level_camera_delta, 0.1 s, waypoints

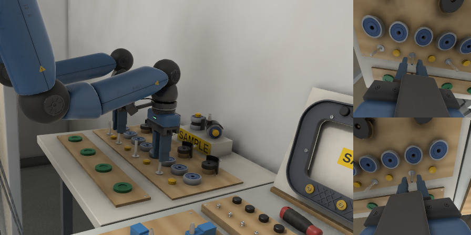R -18 360 915, 0 100 0, 53 0 -85, 26. L -165 361 1136, 0 100 0, 53 0 -85, 26. Base. Camera 417, 2 27 96, 100 -7 0

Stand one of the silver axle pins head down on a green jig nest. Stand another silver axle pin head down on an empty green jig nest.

R500516500500500500500 L500516500500500500500 B500501500
